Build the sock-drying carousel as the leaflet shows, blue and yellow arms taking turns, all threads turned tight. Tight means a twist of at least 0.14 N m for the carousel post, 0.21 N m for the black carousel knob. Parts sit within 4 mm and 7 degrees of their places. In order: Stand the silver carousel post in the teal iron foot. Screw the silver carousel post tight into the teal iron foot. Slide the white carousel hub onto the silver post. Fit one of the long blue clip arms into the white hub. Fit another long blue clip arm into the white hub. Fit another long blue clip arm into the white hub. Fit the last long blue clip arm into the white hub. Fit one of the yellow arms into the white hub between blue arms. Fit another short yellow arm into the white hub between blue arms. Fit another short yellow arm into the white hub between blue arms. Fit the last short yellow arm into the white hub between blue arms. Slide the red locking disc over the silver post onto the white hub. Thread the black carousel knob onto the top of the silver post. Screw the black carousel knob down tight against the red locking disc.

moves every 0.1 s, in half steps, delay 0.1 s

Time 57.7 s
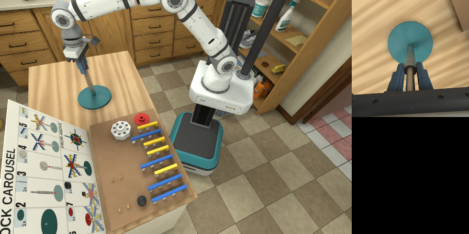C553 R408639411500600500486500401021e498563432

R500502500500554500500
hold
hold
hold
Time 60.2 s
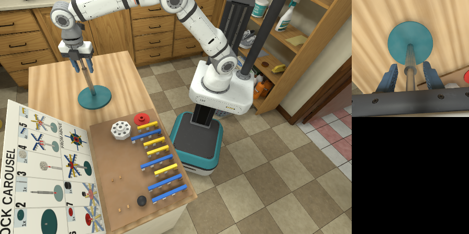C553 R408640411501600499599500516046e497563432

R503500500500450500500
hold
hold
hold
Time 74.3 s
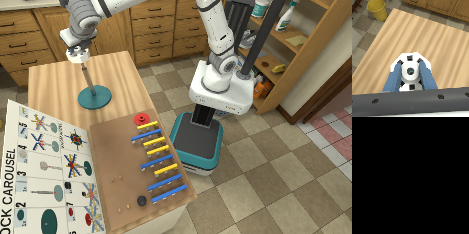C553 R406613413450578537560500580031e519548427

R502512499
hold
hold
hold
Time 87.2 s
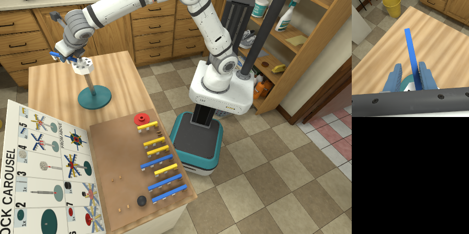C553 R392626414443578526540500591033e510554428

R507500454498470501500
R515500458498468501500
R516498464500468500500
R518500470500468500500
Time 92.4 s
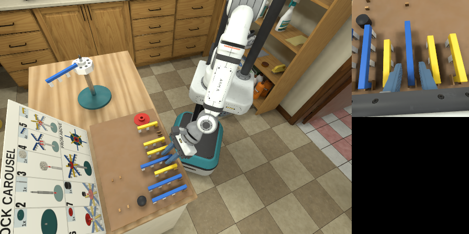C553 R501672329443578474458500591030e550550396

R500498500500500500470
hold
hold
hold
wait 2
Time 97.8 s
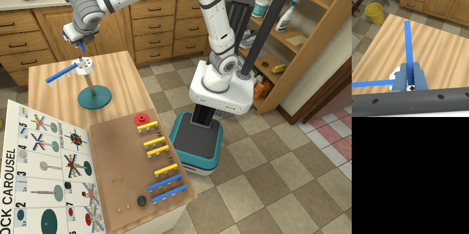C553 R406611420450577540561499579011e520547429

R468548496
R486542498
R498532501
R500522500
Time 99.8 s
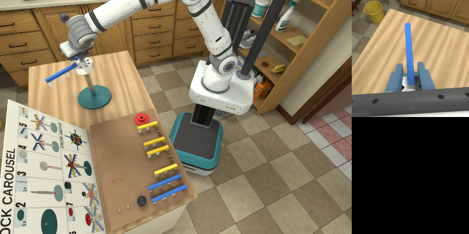C553 R398628420449576540561499579026e510554427

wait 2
R488492494498488501500
R476486487498476501500
R471488479500470500500
R472494471500470500507
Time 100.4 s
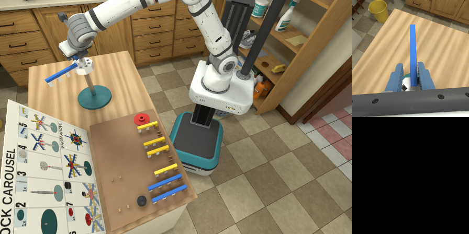C553 R396627419446576536555500583026e511553428

R475500461500468500500
R482500457500468500513
R495500455500468500500
R506500452498468501500
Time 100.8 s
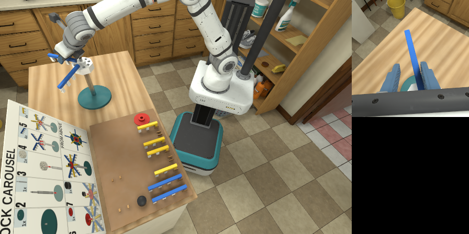C553 R391627412440577524536500593039e510554428

R515498458498468501500
R516498464500468500500
R518500470500470500500
R520502473500470500500
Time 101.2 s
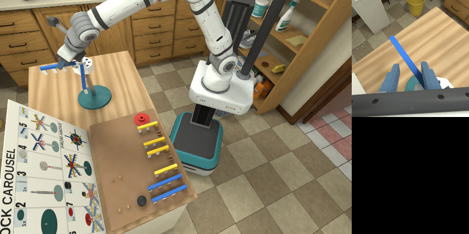C553 R393626403436576510515500599039e513552428

R521500478500468500500
R520500483500470500500
R512498489500482500500
R507500495500492500500
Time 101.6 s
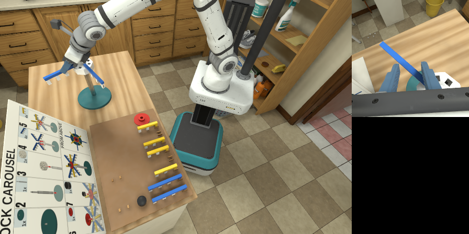C553 R397627399435576496494500600039e517549430

hold
hold
hold
hold
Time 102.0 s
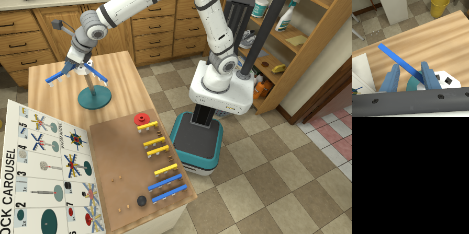C553 R397627398435576494490500600039e517549430

R500472500
R505446497500500500491
R527434479500496500500
R553448458500494500500
R577468439500492500500
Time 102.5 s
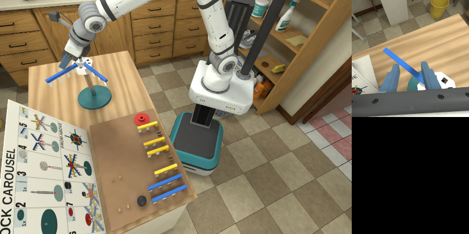C553 R399618397436576493490500599038e521547431

R590486430500492500500
R595498426499492498500
R595502426499494498500
R595506426499492498500
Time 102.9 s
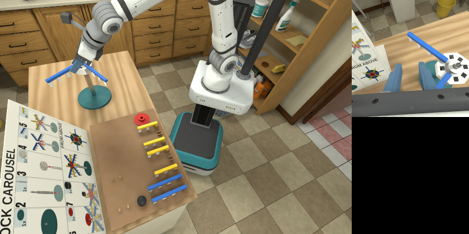C553 R416614384436576490484500599030e532542430

R595512426500492500500
R593522427500492500500
R592532429502492499500
R588540431500492497500
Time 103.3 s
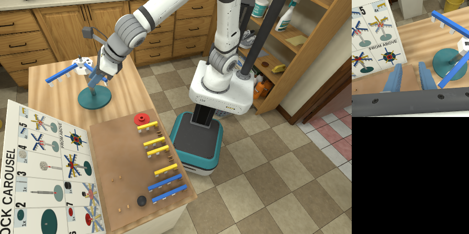C553 R435617369436576487480500598030e542539429

R587546432499492498500
R587550432499492498500
R587552432500492500500
R585552433500492500500
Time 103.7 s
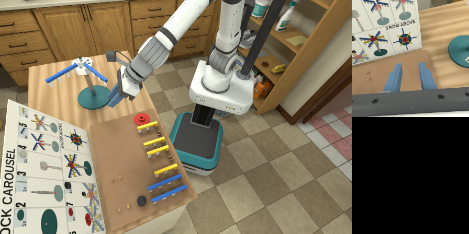C553 R452625355438576483474500597030e546539426

R584552432499492498500
R587550432499492498500
R587550432500492500500
R587550432500492500500
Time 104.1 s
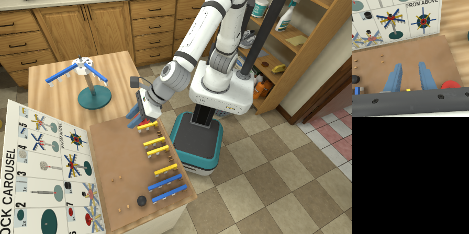C553 R469635342439576480469500595030e548540419

R585550433499492498500
R585552433499492498500
R587552432500492500500
R587550432500492500500
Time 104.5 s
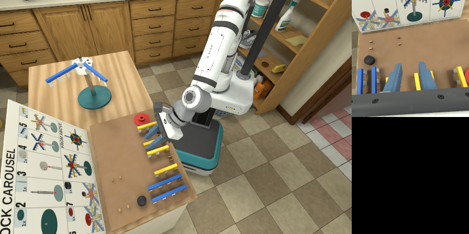C553 R487646329440576477465500594030e550543410

R583550434499492498500
R575548443499492498500
R563546451500494500500
R548540464500496500500
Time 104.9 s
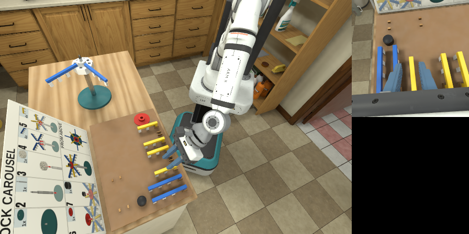C553 R503656316441576474460500592030e554548398

R533532474
R517520486499498498500
R508510494
hold
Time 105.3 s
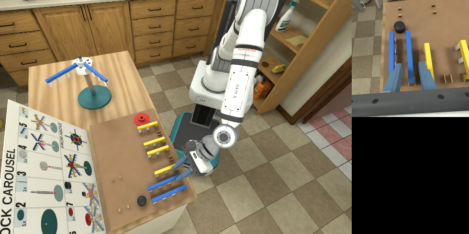C553 R511662310441576473458500591030e556552391

hold
hold
R493520497
R488540496
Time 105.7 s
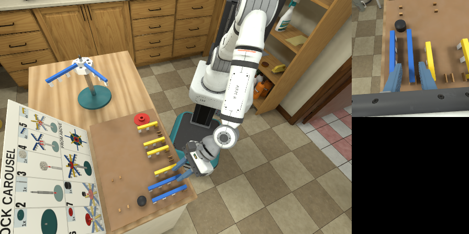C553 R511663310442577473458500591030e557552391

R489548495
R496536498
R500520500
hold
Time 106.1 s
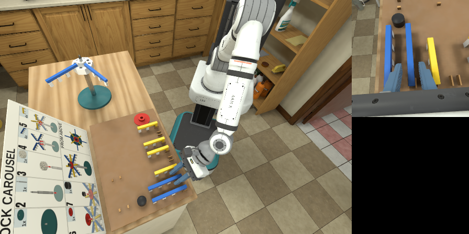C553 R509671309442577473458500591030e555556386

hold
R501498502500500500470
hold
hold
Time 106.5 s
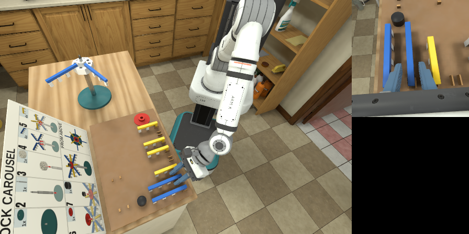C553 R509672309442577473458500591027e555557386

R500500500
hold
hold
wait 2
R500476500
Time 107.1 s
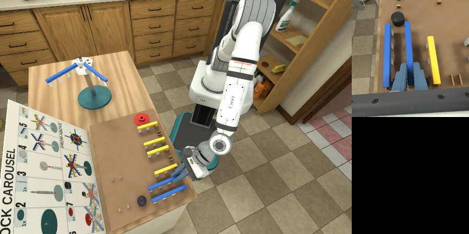C553 R509672309442577473458500591011e555556386

R500450500500502500500
R498418504500508500500
R494404512500514500500
R478400528500520500500
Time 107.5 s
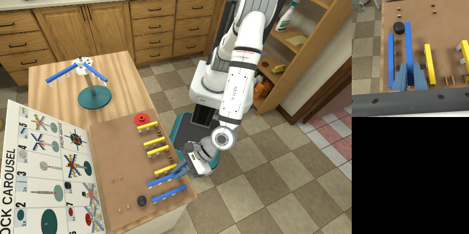C553 R509661310441577475461500592011e556553390

R462406546501522502500
R444420563501524502500
R437432574501526502500
R433440579500526500500
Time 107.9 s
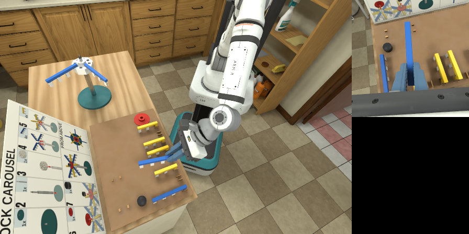C553 R501643319437576484475500597011e556546402

R434440580500526500500
R433438581500524500500
R434438580501526502500
R433440579501526502500
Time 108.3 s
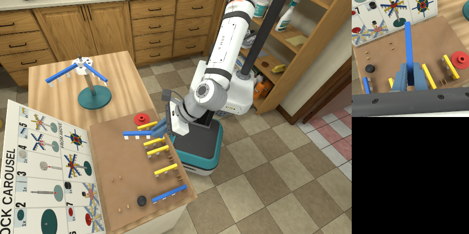C553 R487631335436577495492500600011e554541413

R435440578501526502500
R433440579501524502500
R434442580501524502500
R433448581501524502500
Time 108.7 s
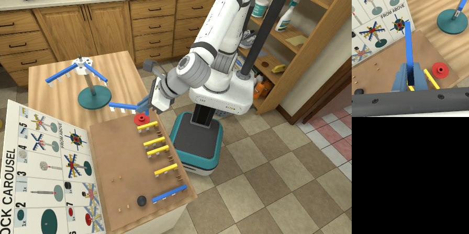C553 R474619351436576506509500600011e553539422

R431452583500526500500
R429462587500526500500
R427468588501526502500
R427478590501524502500
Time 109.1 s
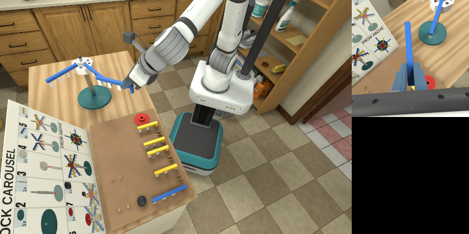C553 R460610368438576517526500596011e551537428

R427486590501524502500
R425494592501524502500
R425498589501526502500
R425500589501526502500
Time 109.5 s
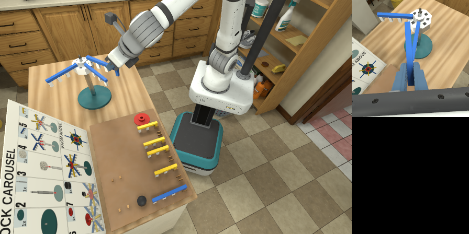C553 R445608386441576528542500591011e547538430

R427500588501524502500
R434498580501520502500
R443500569500518500500
R458500551500514500500
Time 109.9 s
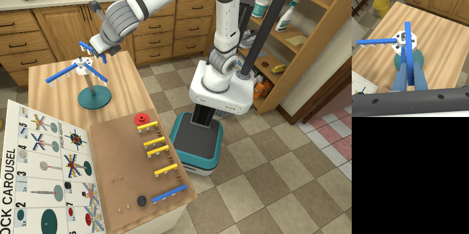C553 R431608402446576537556500583011e540539430

R469500539501508502500
R482498523
R492498510
R497500502500500500500
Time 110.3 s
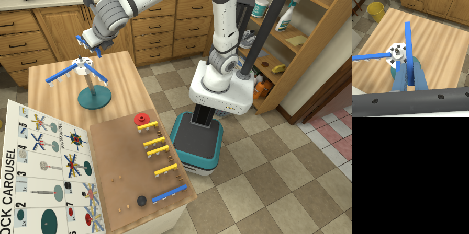C553 R426608409448575540560500580011e535541430

R500500500
hold
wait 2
R478502510
R454504525
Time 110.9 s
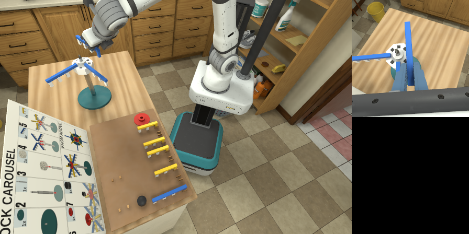C553 R426608410448575540560500580011e535541430

R430508537
R419508542
R417512541
R416520537
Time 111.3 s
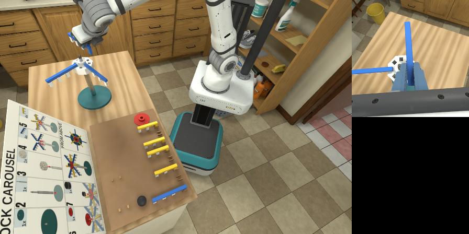C553 R414609416448576540560500580011e527544430

R429534520
R443546503
R468548496
R486542498
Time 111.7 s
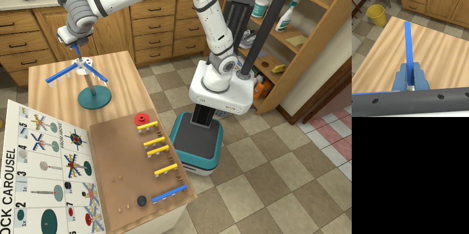C553 R399615420448576540560500580011e515550428

R497530500
R500524500500502500500
hold
R500506500
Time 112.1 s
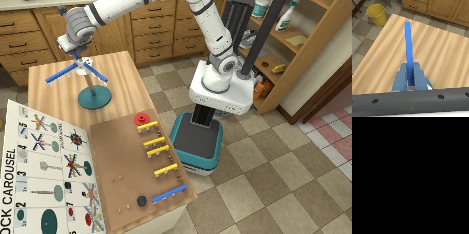C553 R397622420448575540561500580011e512553427

hold
hold
hold
R500508500
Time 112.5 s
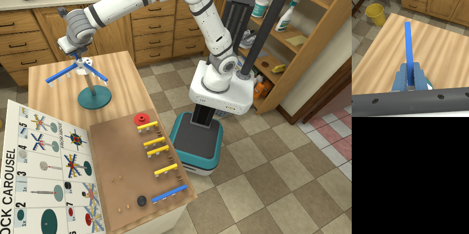C553 R397623420448575540561500579011e512553427

R500518500
R500526500
R500522500500500500515
R500514500
